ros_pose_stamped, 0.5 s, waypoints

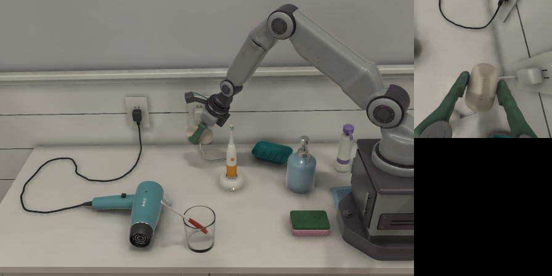R 487 -279 121, 46 -27 -85, -39 -92 8, 54. Camera 399 841 859, 5 -83 -56, -100 -3 -4
pose: {position: {x: 0.4872, y: -0.2789, z: 0.1207}, orientation: {x: 0.944, y: -0.181, z: 0.259, w: 0.092}}
gripper: {position: 0.0537}

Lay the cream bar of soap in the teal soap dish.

pose: {position: {x: 0.3749, y: -0.2957, z: 0.1404}, orientation: {x: 0.948, y: -0.177, z: 0.240, w: 0.115}}
gripper: {position: 0.0423}
